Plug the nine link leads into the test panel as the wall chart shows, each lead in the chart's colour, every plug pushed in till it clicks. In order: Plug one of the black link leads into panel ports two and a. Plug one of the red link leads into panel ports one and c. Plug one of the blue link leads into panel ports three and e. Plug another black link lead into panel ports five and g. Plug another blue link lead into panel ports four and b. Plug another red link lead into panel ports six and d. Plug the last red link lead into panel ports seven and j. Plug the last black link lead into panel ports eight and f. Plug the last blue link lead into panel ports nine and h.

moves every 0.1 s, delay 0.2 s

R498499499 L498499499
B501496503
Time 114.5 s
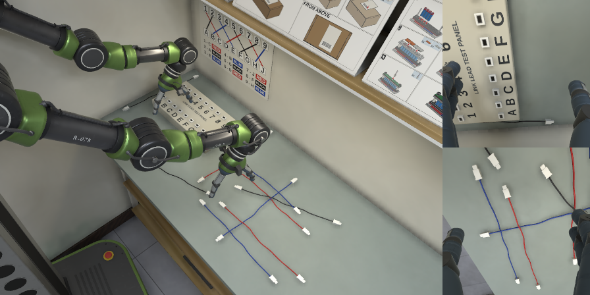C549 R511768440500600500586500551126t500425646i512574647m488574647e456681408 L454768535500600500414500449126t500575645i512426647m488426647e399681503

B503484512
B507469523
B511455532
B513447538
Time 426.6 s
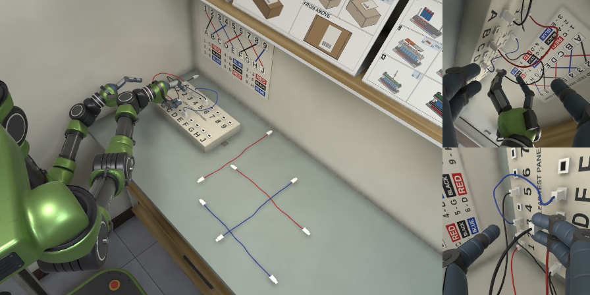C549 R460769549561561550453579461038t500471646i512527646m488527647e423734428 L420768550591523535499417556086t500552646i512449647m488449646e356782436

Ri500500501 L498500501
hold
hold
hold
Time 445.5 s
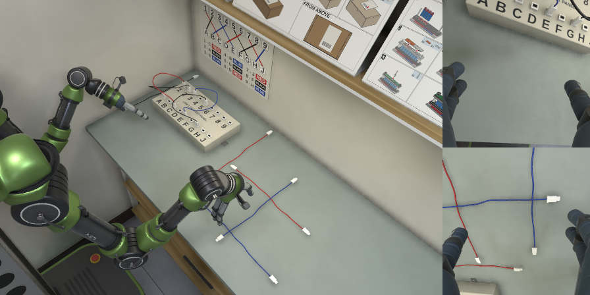C549 R513771421511599509424514436122t500430645i512569647m488569647e433776387 L417769526548584524573478435122t500570646i512431647m488431646e337781473

R500549497500500502500
R500531499
R500516500
hold
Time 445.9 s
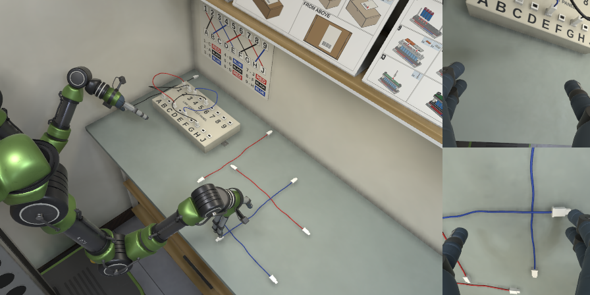C549 R513789420511599510424515437122t500430645i512569647m488569647e422780384 L417768526548584524572478435122t500570646i512431647m488431646e337781473

hold
hold
R504502503499501500500
R508504506499502499500
R508505506
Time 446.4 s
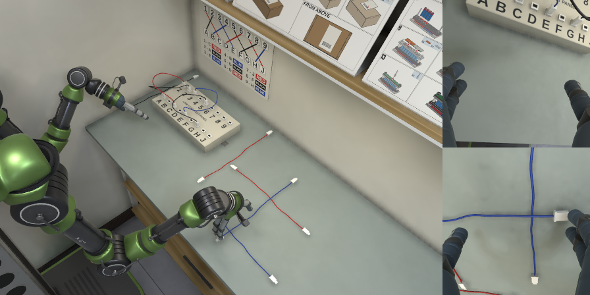C549 R513791420510599510424514436122t500430645i512569647m488569647e421780383 L417769526548584524573478435122t500570646i512431647m488431646e337781473

R505505504
R501505501
R499505500
R499505499
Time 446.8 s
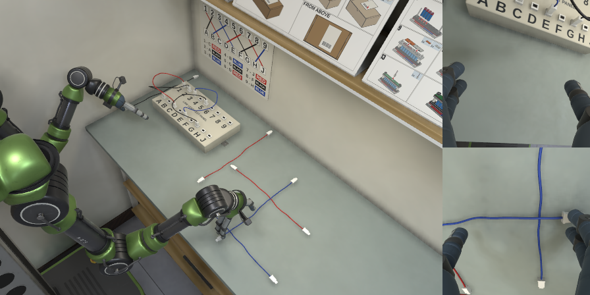C549 R516793422511599509423514438122t500430645i512569647m488569647e422780384 L417769527548584524573478435122t500570646i512431647m488431646e337781473

R499505500
R499506499
R499507499
R498508499
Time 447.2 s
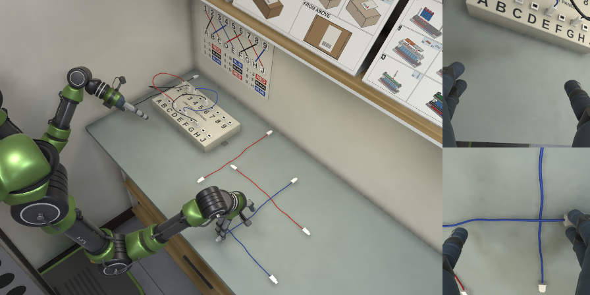C549 R516795422511599509423514438122t500430645i512569647m488569647e421780384 L417769526548584524573478435122t500570646i512431647m488431646e337781473

R498509499
R498510499
R498513499
R498515499
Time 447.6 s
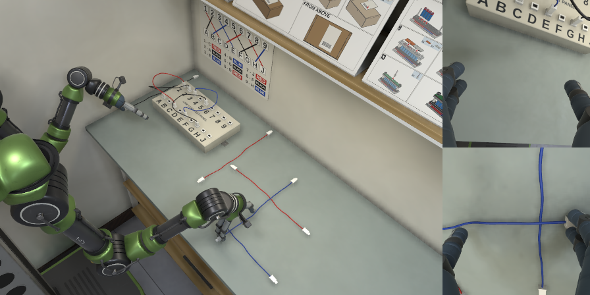C549 R515797422511599508423514438122t500430645i512569647m488569647e421780384 L417768526548584524572478435122t500570646i512431647m488431646e337781473

R497518499
R497519499
R497520499
hold
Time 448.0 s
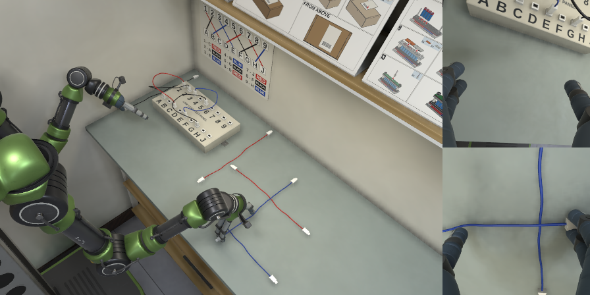C549 R515798422510599507423512437122t500430645i512569646m488570646e421780384 L417769527548584524572478435122t500570646i512431647m488431646e337781473

R497517499
R497511499
R498504499m500499501
R498498499
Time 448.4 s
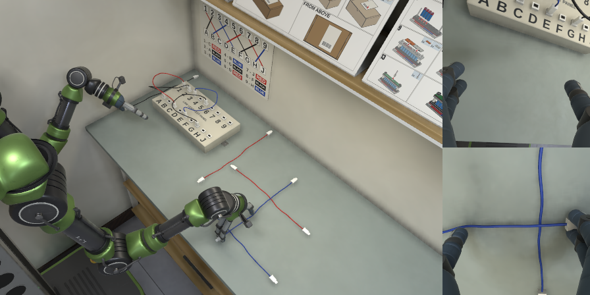C549 R515799422508600505423509437122t500430645i512569646m488570646e422780384 L417769527548584524572477435122t500570646i512431647m488431646e337781473

R499493499i500499501
R500489499m500499501
R500488500
R500489500
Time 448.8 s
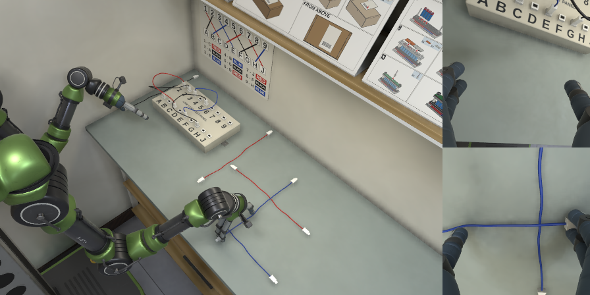C549 R515798422509599506423511437122t500430645i512569647m488569646e422780384 L417769526548584524573478435122t500570646i512431647m488431646e337781473

hold
hold
hold
hold
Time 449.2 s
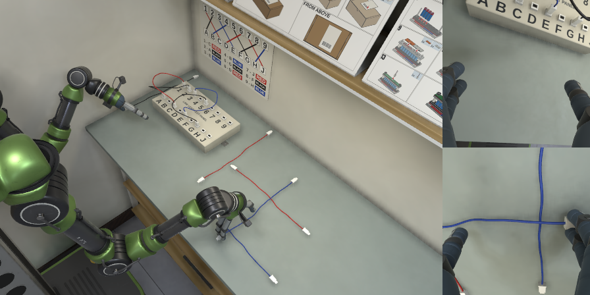C549 R516795422511599508423514438121t500430645i512569647m488569647e422780384 L417768526548584524572478435122t500570646i512431647m488431646e337781473

R499503499
R499507499
R498510499
R498510500m500501499
R498510500i500501499
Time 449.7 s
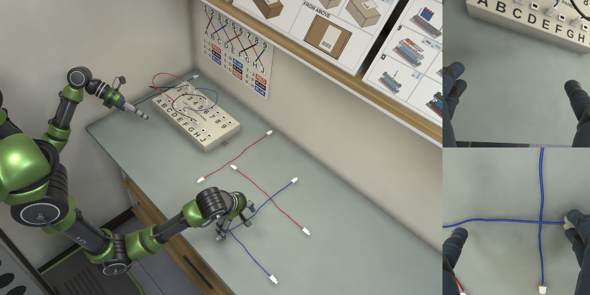C549 R516796422511599509423514438121t500430645i512569647m488569647e421780384 L417769526548584524573478435122t500570646i512431647m488431646e337781473

R498511499
R497513499
R497516499
R497518499501500500500
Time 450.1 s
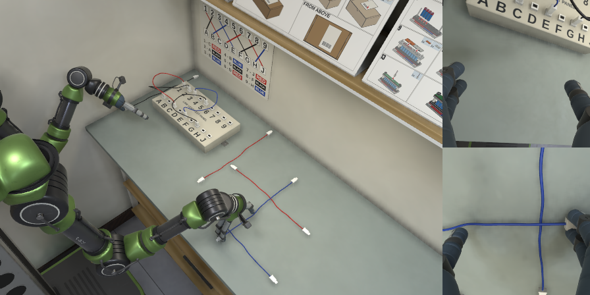C549 R516798422511599508423514438122t500430645i512569646m488569646e420780384 L417768526548584524572478435122t500570646i512431647m488431646e337781473

R496520499m500501501
Ri500501501
R496517498
R497511498
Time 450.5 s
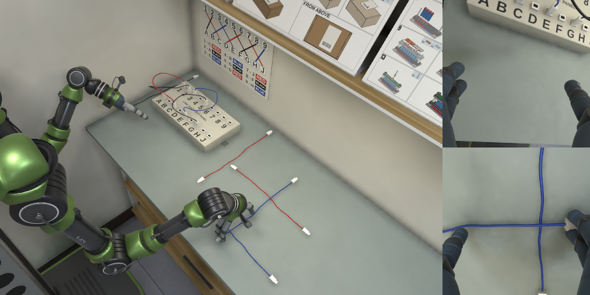C549 R516799422509599506423511437121t500430645i512569646m488569646e422780384 L417769527548584524572477435122t500570646i512431647m488431646e337781473

R498505499m500502501
R499499499i500502500
R499494499
R499490499
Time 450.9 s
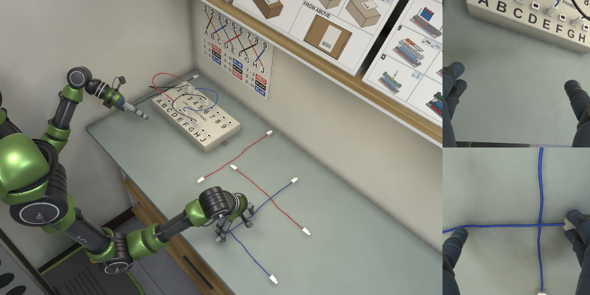C549 R515799422507600505423509437121t500430645i512568647m488568647e423780384 L417769527548584524573478435122t500570646i512431647m488431646e337781473

R499488500
R500490500
Rm500500499
hold
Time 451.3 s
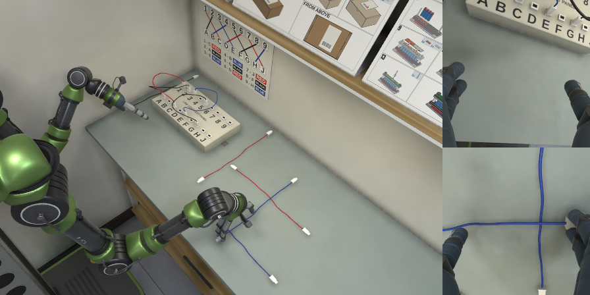C549 R516797422510599508423512437123t500430645i512570647m488570647e422780384 L417769526548584524573478435122t500570646i512431647m488431646e337781473

hold
hold
hold
R499493500
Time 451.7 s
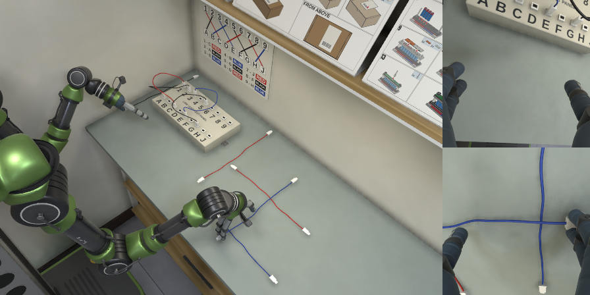C549 R516795422511599509423514438123t500430645i512570647m488570647e422780384 L417768526548584524573478435122t500570646i512431647m488431646e337781473

R500486501i500499499
R505477506501499498500
R512469513502497495500m500499500
R521457521504495492500
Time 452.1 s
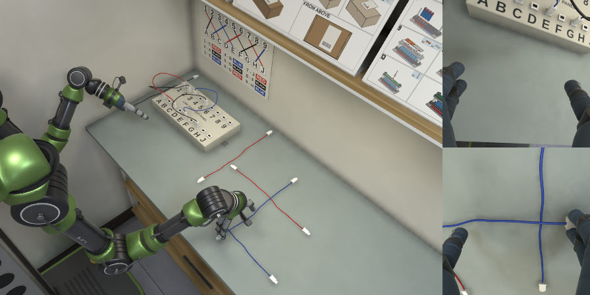C549 R516794422511599509423514438123t500430645i512570647m488570646e422780384 L417768526548584524573478435122t500570646i512431647m488431646e337781473

R528445528505494490500
R532437531506494490500
R533433533506494490500i500500501
R532431532506493491500
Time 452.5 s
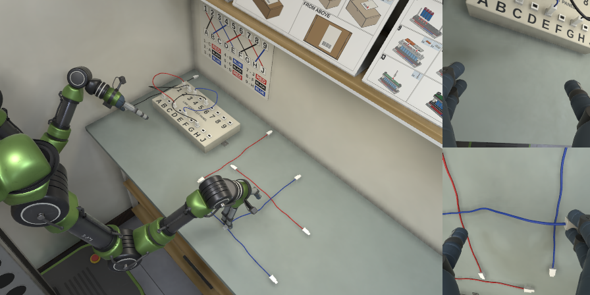C549 R522781428517598512427521435122t500430645i512569646m488569646e430777387 L417769526548584524573478435122t500570646i512431647m488431646e337781473

R531429530506493492500
R530427527506492493500
R528426525506491494500
R524424521506490494500
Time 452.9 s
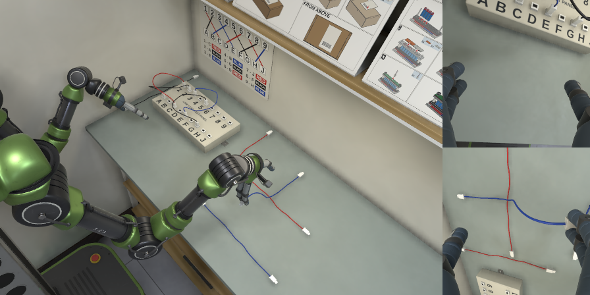C549 R533760439526594520435533432122t500430645i512569647m488569646e446769394 L417769526548584524573478435122t500570646i512431647m488431646e337781473

R519421516506489495500
R510420507506487494500
R499419497506485493500
R483426483506484491500
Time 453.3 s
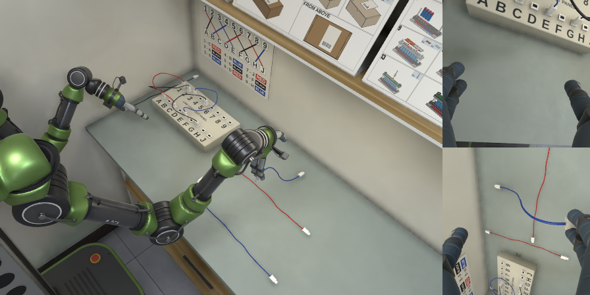C549 R542735446529591529445541427122t500430645i512569647m488569646e462756399 L417769526548584524573478435122t500570646i512431647m488431646e337781473

R468434470505484488500
R454448460503485485500m500500501
R446460455502487483500
R448473458500491483500
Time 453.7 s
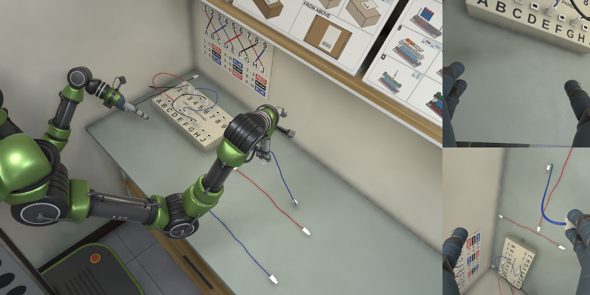C549 R539711443531586540462550422122t500430645i512569647m488569646e473745396 L417769526548584524572478435122t500570646i512431647m488431646e337781473

R455483465499494486500
R470491478499497491500
hold
Rm500500499
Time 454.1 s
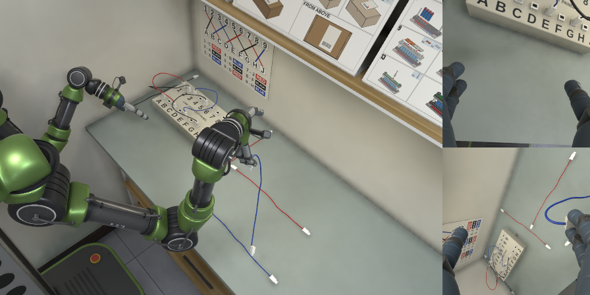C549 R523699430542579545481557420122t500430645i512569647m488569647e473748387 L417768526548584524572478435122t500570646i512431647m488431646e337781473

hold
Ri500500499
hold
hold
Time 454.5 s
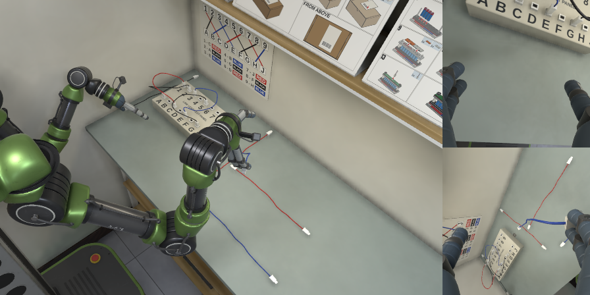C549 R520698427544577546484557419122t500430645i512569647m488569647e472749385 L417769526548584524573478435122t500570646i512431647m488431646e337781473

hold
R498499499
hold
hold
